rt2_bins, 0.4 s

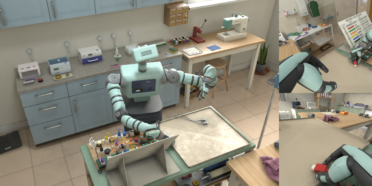R 581 111 18, -48 39 -79, 69 72 -6, 7, tips 14 26 105, 13 54 106, 5 37 62. L 430 333 243, 0 -51 -86, -100 0 0, 16, tips 13 -19 105, 12 -59 105, 5 -36 62. Base. Camera 1916 -290 1320, -83 12 -55, 16 99 -2

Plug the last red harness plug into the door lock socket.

0 128 128 130 128 128 128 255 128 133 127 129 124 127 129 128 124 128 128 128 128 128 128 204 128 128 128 128 128 128 128 128 128 128 128 128
